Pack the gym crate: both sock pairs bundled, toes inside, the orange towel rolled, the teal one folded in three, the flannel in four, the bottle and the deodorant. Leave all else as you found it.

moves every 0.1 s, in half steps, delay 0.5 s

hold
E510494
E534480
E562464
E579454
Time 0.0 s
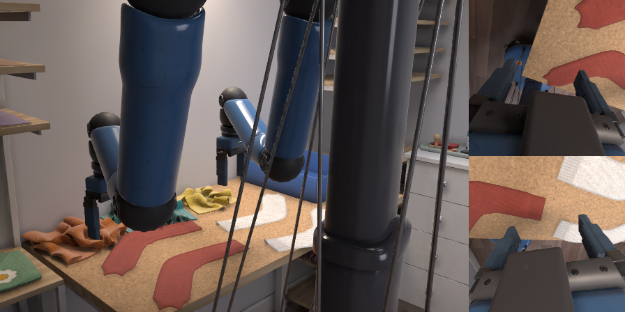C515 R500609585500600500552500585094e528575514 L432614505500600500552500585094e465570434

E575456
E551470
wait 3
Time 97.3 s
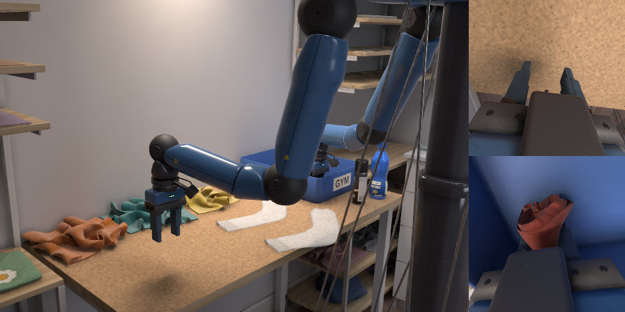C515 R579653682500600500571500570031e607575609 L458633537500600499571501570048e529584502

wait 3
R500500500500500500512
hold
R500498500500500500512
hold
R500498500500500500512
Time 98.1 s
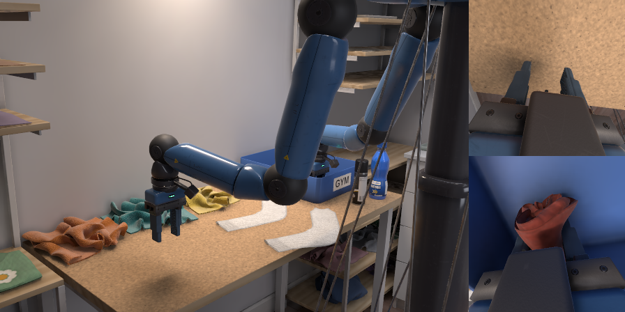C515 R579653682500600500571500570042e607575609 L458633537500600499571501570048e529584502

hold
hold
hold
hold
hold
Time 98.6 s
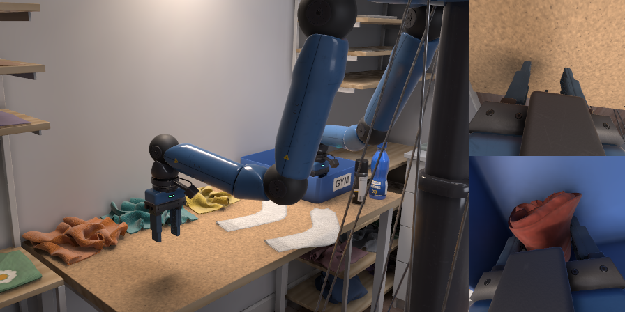C515 R579653682500600500571500570073e607575609 L458633537500600499571501570048e529584502

R500484500
R500466500
R500448500
R500436500
R500430500
R501430498
R500430497
R499432494
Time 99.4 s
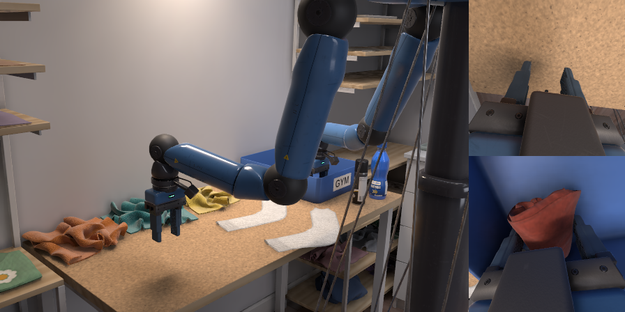C515 R579650682500600500571500570079e607575608 L458633537500600499571501570048e529584502

R499444494
R501462496
R500480497
hold
hold
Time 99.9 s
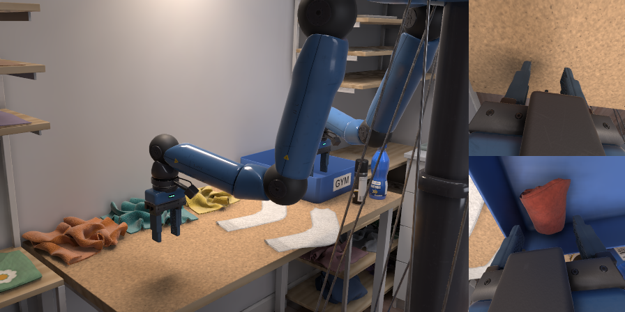C515 R579631681500600500571500570079e608576607 L458633537500600499571501570048e529584502

hold
R499500494500496500500 L516500508500502500500
R499498489500492500495 L537500518500504500503
R498500480500488500500 L560498528500506500500
R497500472500486500493 L576498536500506500500
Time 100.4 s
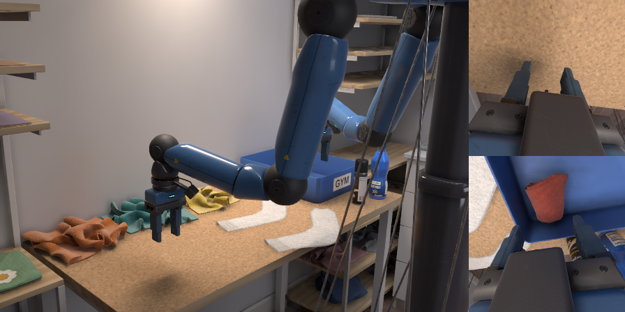C515 R579622680500600500571500570079e608576607 L458633537500600499571501570048e529584502

R498500467500484500500 L582500539500508500500
R499498466500484500497 L581500540501508498500
R499500463500484500500 L581500540501508498500
R499500463500484500497 L581500540501508498500
R498500462499484502500 L579500539501508498500
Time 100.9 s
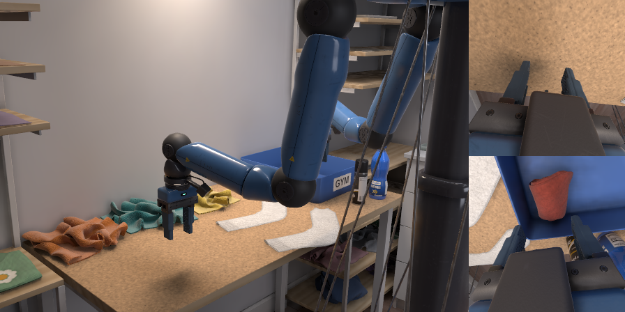C515 R578622677500600500566500575071e608577605 L468633542500600499574501568051e534585501

R499500460497484500497 L579500539501508498500
R500500459498484499500 L581500540501508498500
R500502459500482500497 L579500539503508500500
R501508457500480500500 L579502539501508498500
R500516456500476500497 L579506539501508498500
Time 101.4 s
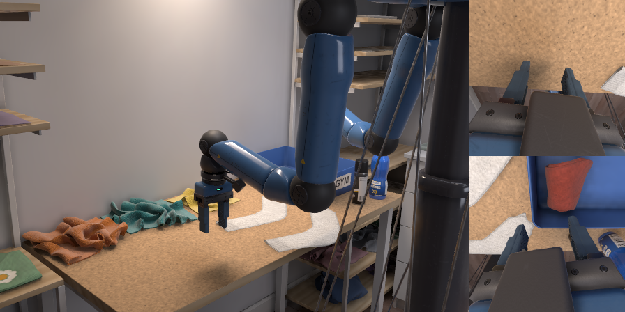C515 R578622668500600500554500584066e610580597 L490633553500600499579501562051e544586496

R499530453500474500500 L579512539501508498500
R502546450500474500497 L579518539501510498500
R503558448500474500500 L579522539500510500500
R503562448500476500500 L578526538500508500500
R504552457500480500500 L563522531501506498500
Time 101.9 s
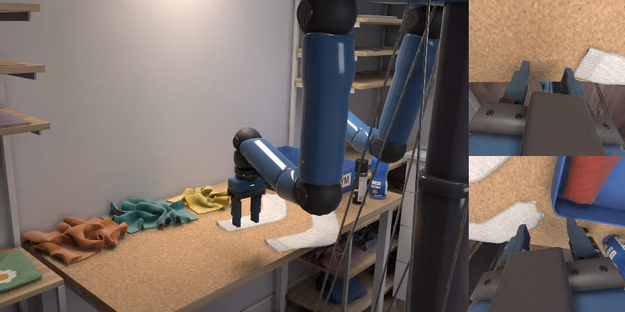C515 R578623656500600500538500592056e613583588 L512634564500600500583500556051e546586492

R502538468499486502500 L544514523501504498500
R500520484499492502500 L521508512
R499506494
L500500503
hold
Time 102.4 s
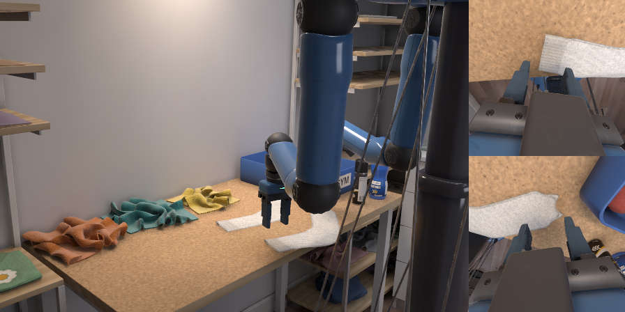C515 R578637642501600500515500599054e619585575 L533639573499600500587501549051e545586494

hold
hold
R500504500 L500504500
R500518500e500518500 L500518500e500518500
R500532500e500536500 L500534500e500536500
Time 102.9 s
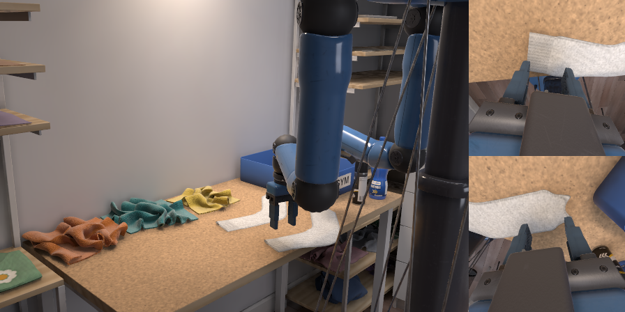C515 R579641639500600500510500600054e621586572 L537641576500600500588500547051e545586496

R500540500e500544500 L500540500e500544500
R500538500e500542500 L500536500e500542500
R500526500e500530500 L500526500e500530500
R500510500
hold
hold
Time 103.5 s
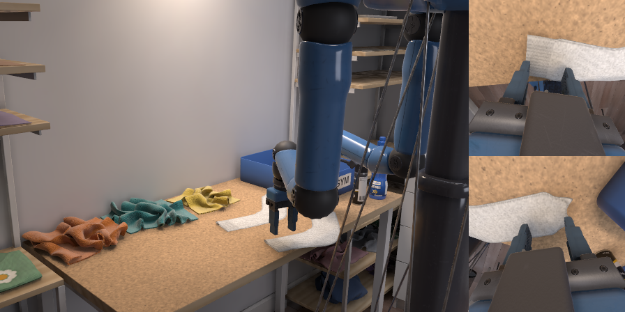C515 R579646639500600500510500599054e621589572 L537646576500600500588500547051e545589496

hold
R500504500 L500504500
R500508500 L500508500
R501510498 L500512500
R501512498 L498516499
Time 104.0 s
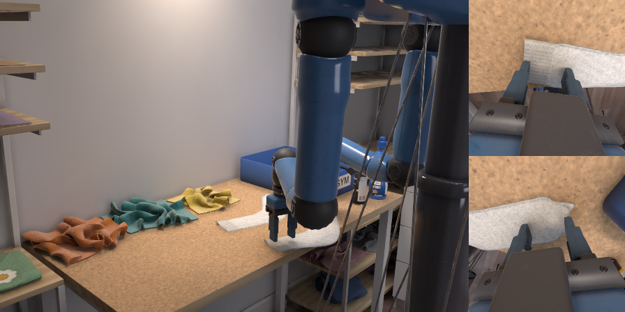C515 R579651639500600500510500599054e621596572 L537650576500600500588500547051e545596496

R501512498 L498514499
R500510500 L500508500
L500504500
hold
hold
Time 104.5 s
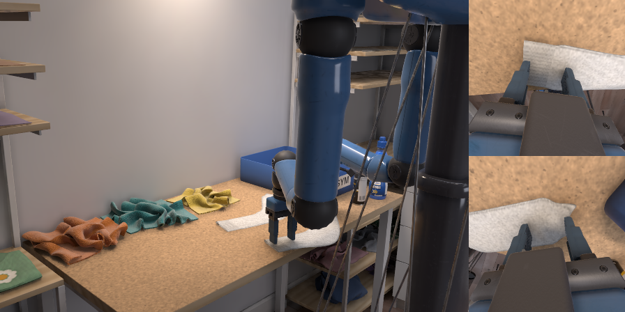C515 R579653639500600500510500599054e621596572 L537653576500600500588500547051e545596496

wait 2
R500502500 L500502500
R500504500
hold
R500502500500500500497 L501502498
R500502500500500500508
R500502500
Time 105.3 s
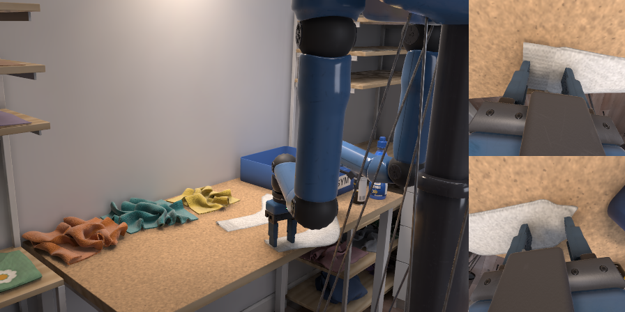C515 R579654639500600500510500599054e621596572 L537654576500600500588500547051e545596496

R500502500500500500490 L500502500
R500504497 L502502501500502500490
R499504494500500500490 L504502501498502499490
R501504493500500500490 L507504504498500499490
R499504492 L507502504
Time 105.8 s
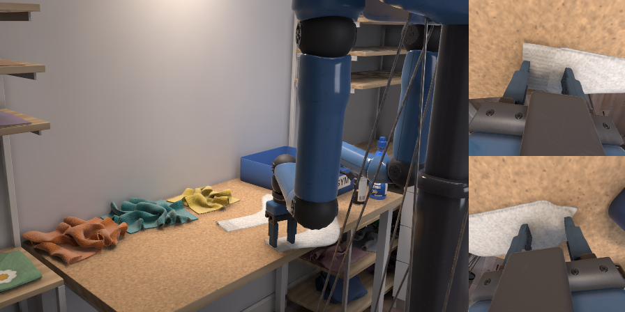C515 R579655639500600500510500599053e621596572 L537655576500600500588500548051e545596496

R499504492501500498490 L507502504500500500490
R499504492500500500490 L507504504501500498490
R501504493500500500490 L506504505501500498490
R501504493 L507504504500500500490
R501506493500500500490 L507504504500500500490
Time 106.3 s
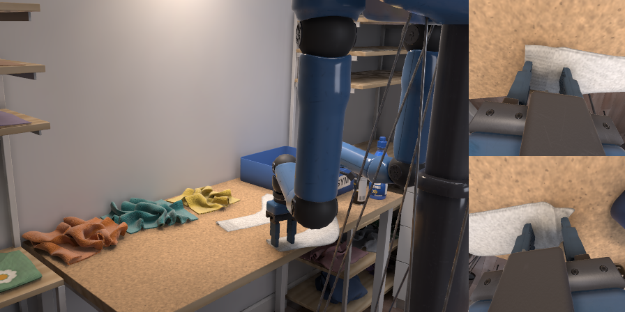C515 R579655639500600500510500599042e621596571 L538655576500600500588500547042e545595497

R499504492500500500490 L507504504
R501504493500500500496 L507504504500500500492
R499506492 L507504504
R499504492498500499495 L507504504
R500504490 L507504504
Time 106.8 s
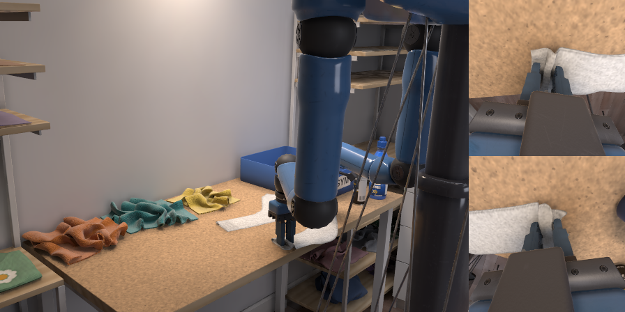C515 R578655637500600500510500599022e622596570 L540655577500600500588500547022e545596497

R501506493 L505504504
L503504503
R501504496
hold
L502502501
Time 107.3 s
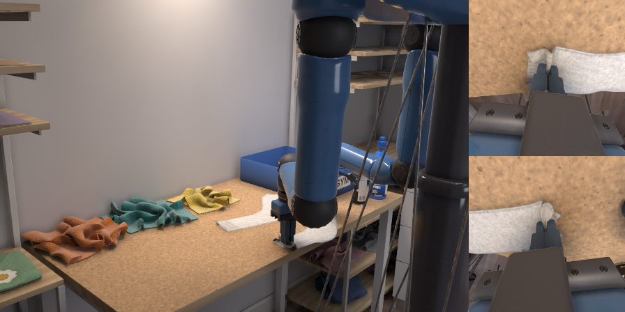C515 R578655635500600500510500599005e623596569 L541655578499600500588501547006e545595498

R501506498
L502504501501500498495
hold
hold
hold
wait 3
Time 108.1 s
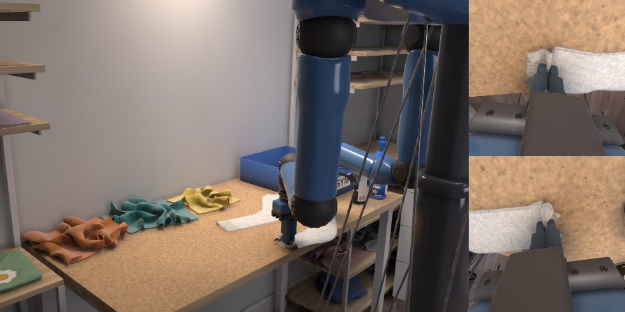C515 R578655634500600500510500599005e623596568 L542655578500600500588500547006e545595498

R497492500 L497490503
R493478505 L494476508
R486462511 L489462514
R479454516 L483454517
R476454519500498500500 L478454521
R475458524 L477460522497498500500
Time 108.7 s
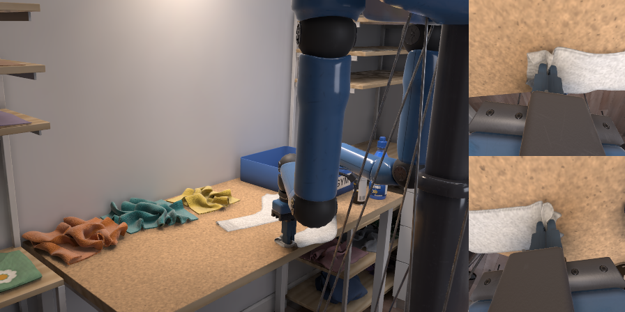C515 R578655634500600500510500599005e623596568 L542655578500600500588500547003e545595498

R474466525 L475466524
R471470526 L475470524
R469474526 L473474527
R465476531502498501500 L469476532
R462478534 L465478533500498500500
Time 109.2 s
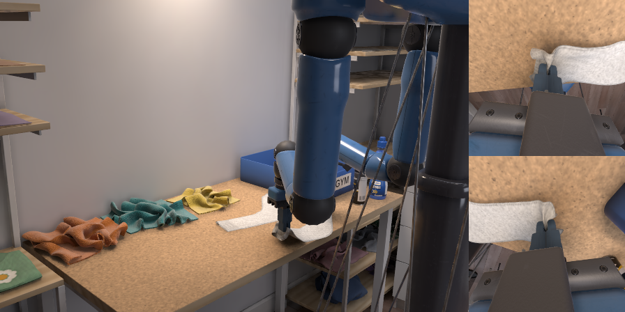C515 R574645637500600500510500600005e620595573 L538645582500600501588500547003e544595502

R461480535 L462482534
R463486537500498500500 L464486535
R464492535 L465492533502498501500
R463500532 L468500530
R466510529 L470510527500498500500
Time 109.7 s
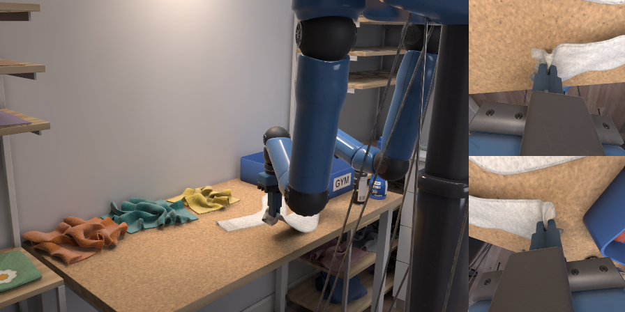C515 R566637645500600500509500600005e613594582 L531637589500600499588500548003e542594512

R467522528500498500500 L472522528
R469532529 L472532528
R469538529 L472538528
R470538527 L472538528502498501500
R471538526502498501500 L471538526
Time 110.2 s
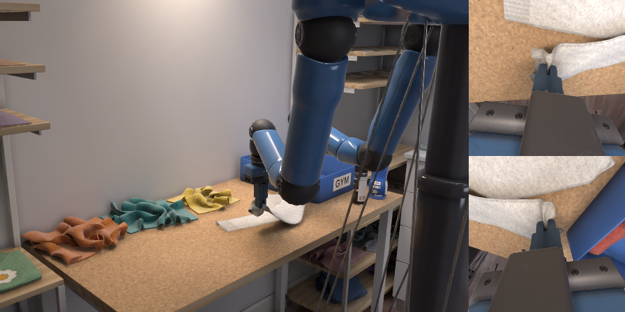C515 R555635655500600500508500600005e604590593 L521634598500600500587500549003e539591522

R473536524 L473536524
R473534524 L475534524
R474534525 L475534524
R478530521 L481530520
R486520514 L487520513
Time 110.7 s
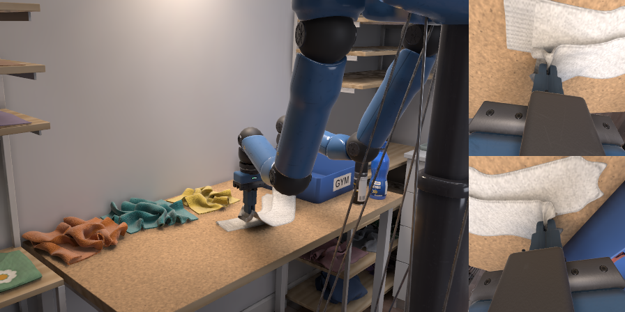C515 R546643662500600500507500600005e597586601 L513643606500600499586500550003e535588530

R492508506 L493510505
hold
R500500500
hold
hold
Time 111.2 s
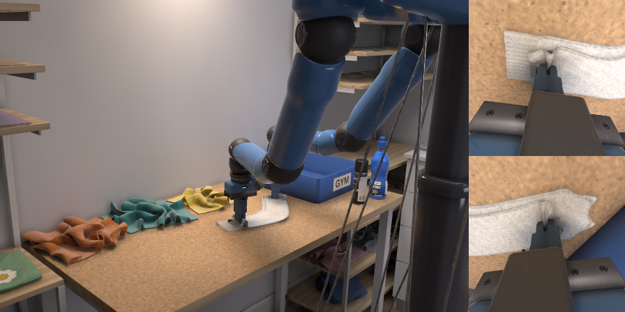C515 R539653669500600500506500600005e590580608 L507653613500600500586500551003e531583538

hold
L500500500
hold
R500500500500500500508 L500502500500500500510
R500502500 L500504500500500500504
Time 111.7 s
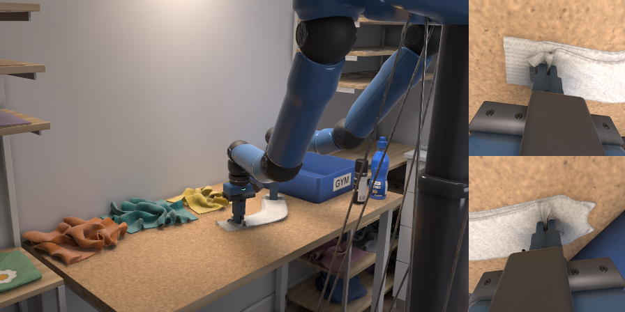C515 R538654670500600500506500600005e589579610 L506654614500600500586500551003e530583539

R500502500500500500510 L500504500500500500511
R500502500500500500504 L498502499
R500502503 L494502498500500500511
R499500504 L493502496
R501500506500500500507 L493502496500500500523
R502502507 L492502494
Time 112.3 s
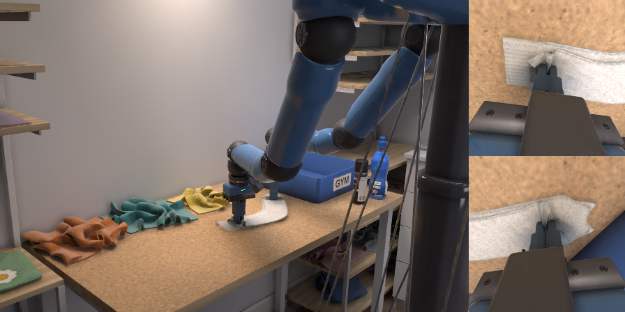C515 R538654670500600500506500600012e589579610 L506654614500600500586500550008e530582539

R501502508500500500519 L488502493500500500511
R501500508 L486502491
R500500510500500500523 L486502491498500499510
R500502510 L485502490
R501500508 L488502493
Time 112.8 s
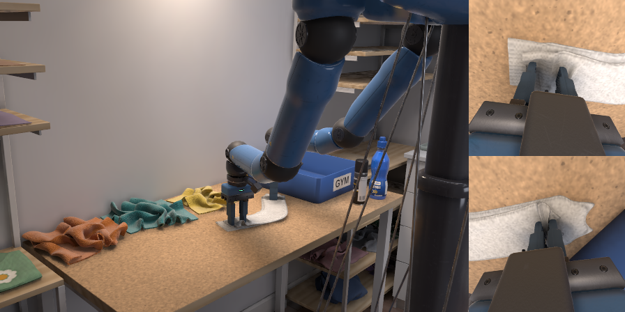C515 R539654671500600500506500600009e588578610 L504654613500600500586500550034e530583539

R501500506 L494502495
hold
hold
hold
R498492499500500500504 L498486499
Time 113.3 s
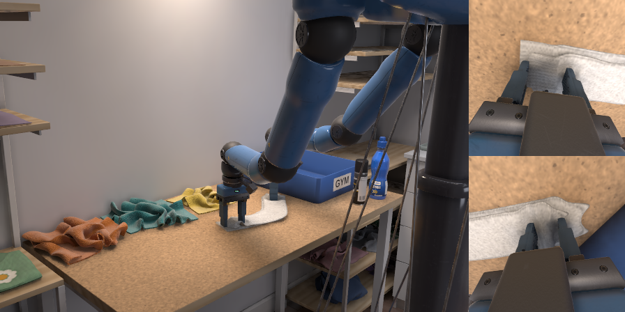C515 R539655673500600500506500600035e587576613 L501654611501600500586500551054e529583538

R500484500500500500510 L498468499
R500482500 L499456502
R501482498500500500512 L500452500502498501500
R500486500 L497458495
L492468488500498500500
R500498500498500499500 L484474482
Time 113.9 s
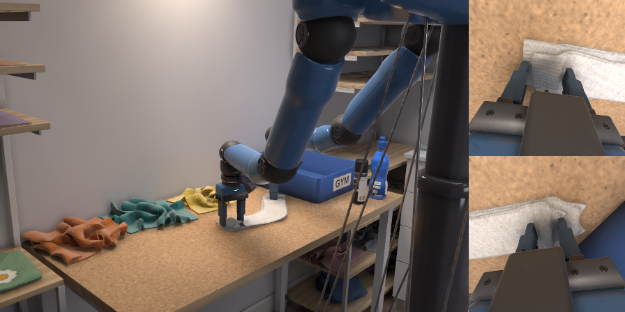C515 R539653674500600500506500600035e587576613 L500652610501600499586500551054e529583537

R500498500497500500504 L479476475500496500500
R499496502 L471478466
L466480459499498502500
R500498500498500499500 L460482454499498502500
R500498500498500499505 L455482448500496500500
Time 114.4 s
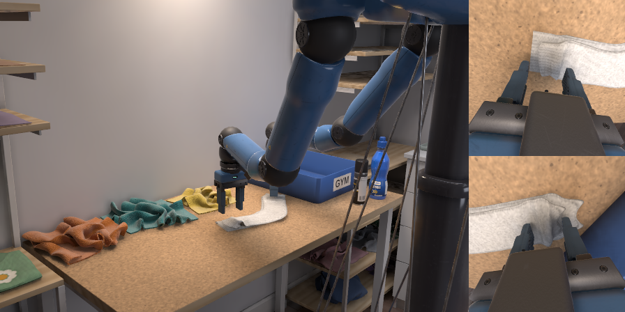C515 R539650674500600500506500600047e588577612 L499642609500600500586500552054e529584535

R499498502 L450486441
L445488435500498500500
R500500503497502500500 L439492429499498502500
R500498503497502500503 L437494428499496502500
R500498503 L448496437
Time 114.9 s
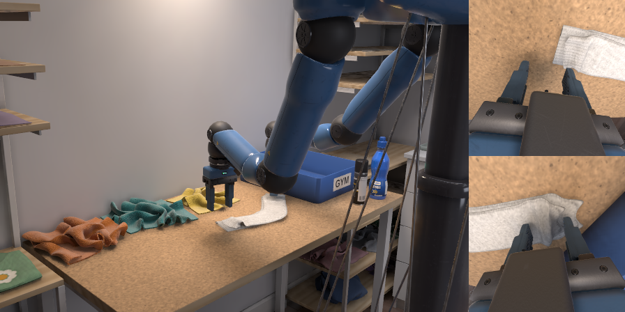C515 R539650674500600498506502600056e587576613 L490636598500600500584500554054e527587529

L461498453
L479500475
hold
hold
hold
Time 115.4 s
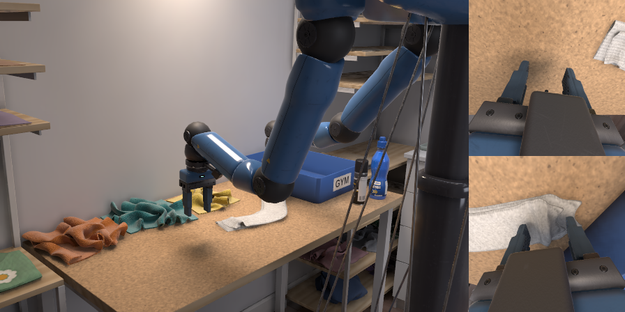C515 R538650674500600497507503600059e587575615 L474634580500600500582500557054e525589520

R500504500
R500508500
R498512499500498500500
R500514497
R501514498
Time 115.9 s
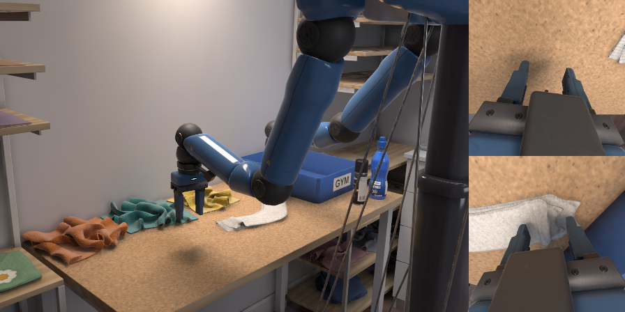C515 R539650675500600497507503600059e587575615 L470633575499600500582500557054e524590517

R500510500
hold
R500500500
hold
hold
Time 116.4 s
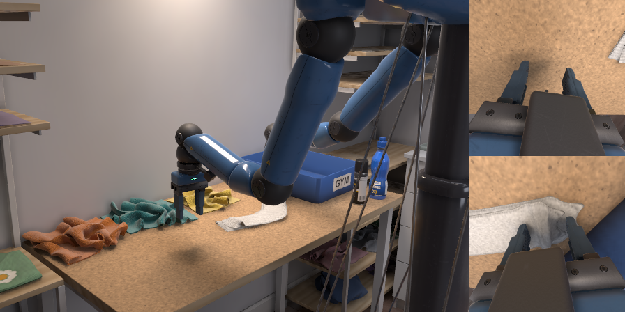C515 R538653674500600497506503600059e586574615 L470634575499600500582501557054e524590517

R500500500
R500502500
R500504500
R500504500
R501504498
R501504498
hold
R500504500
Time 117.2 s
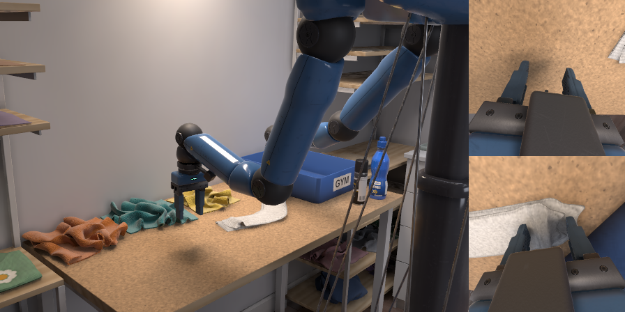C515 R538654674500600497506503600059e586574616 L470633575499600500582501557054e524590518

R500504497499500502491
R499504494
R499504492500500500490
R499504489
R500504487
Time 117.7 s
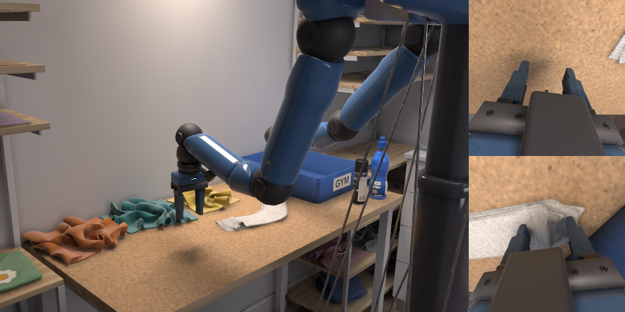C515 R538655674500600497506503600059e586573616 L470633575499600500582501557054e524590518

R502506488500500500490
R502506488500500500490
R500506490500500500490
R500506490498500499490
R501506493500500500490
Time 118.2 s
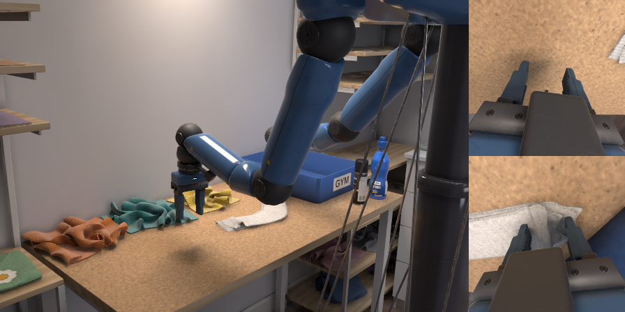C515 R538655673500600497506503600049e586574615 L470633575499600500582501557054e524590518

R500506490500500500490
R500506490500500500490
R500508490500500500491
R502506491500500500494
R502506491498500499495
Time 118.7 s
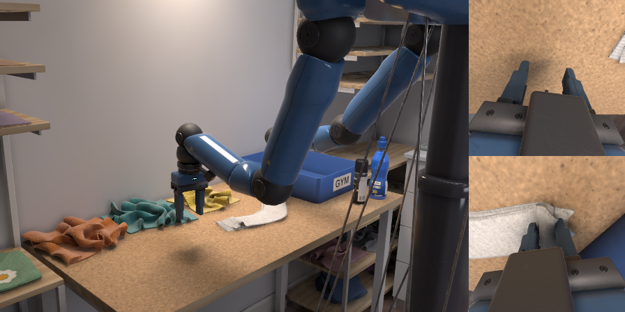C515 R538655671500600496506504600028e587576613 L470633575499600500582501557054e524590517

hold
hold
hold
R503508497
hold
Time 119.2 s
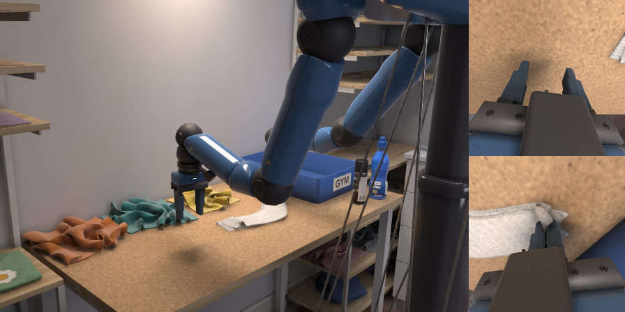C515 R538655669499600497505503600007e588578611 L470633575499600500582501557054e524590517

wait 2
R501492496506500499500
R501482493511502499500
R502474488518502500500
R500466484523500498500
R500464482527500499500
R498468477530500498500
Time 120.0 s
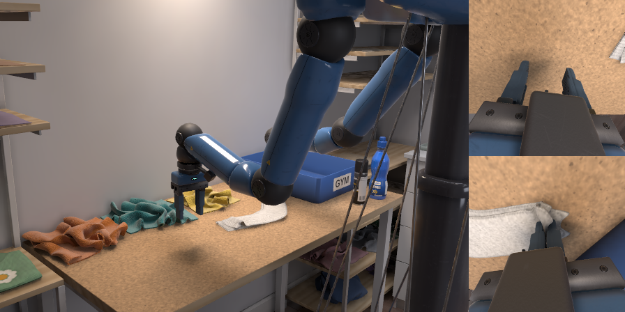C515 R538655669500600497505503600007e588578611 L470633575499600500582501557054e524590518

R499476473528500497500
R498480470528502497500
R500488469530502498500
R499496466530500498500
R498500465528498497500
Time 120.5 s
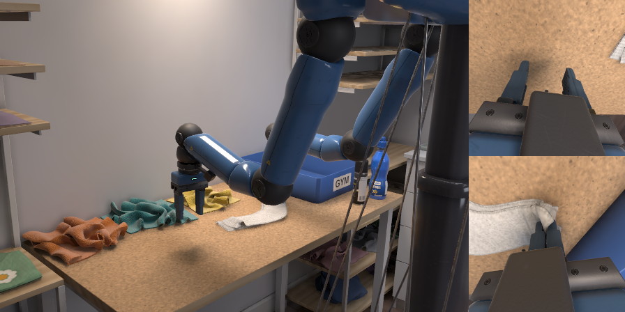C515 R538647665501599517506483598007e593585600 L470633575499600500582501557054e524590518

R498502465527500499500
R499504466528500500500
R498506467528500500500
R498510467527500499500
R498516467524500499500
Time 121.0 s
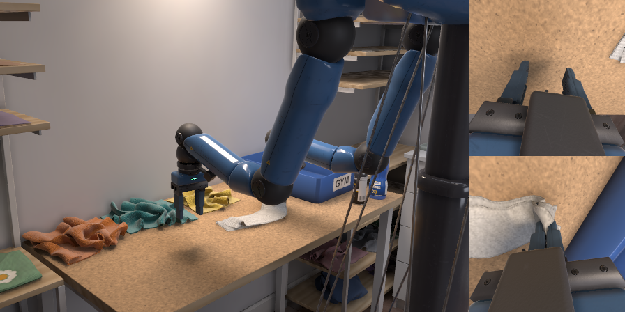C515 R537643656503590543506457590007e600591586 L470633575499600500582501557054e524590518

R498522467523500498500
R498524470523500498500
R499522476518500500500
R498516483513500500500
R499508492
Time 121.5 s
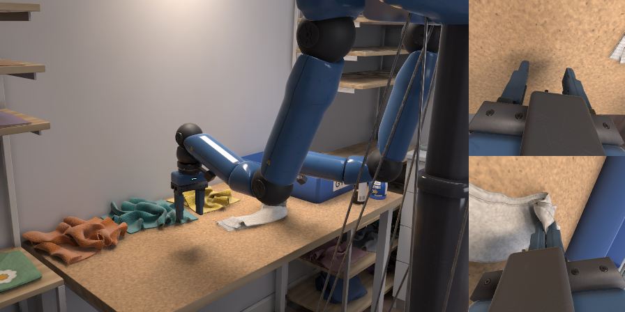C515 R537645647504576565505435576007e607594577 L470633575499600500582501557054e524590518

hold
hold
R502500501501500498500
hold
hold
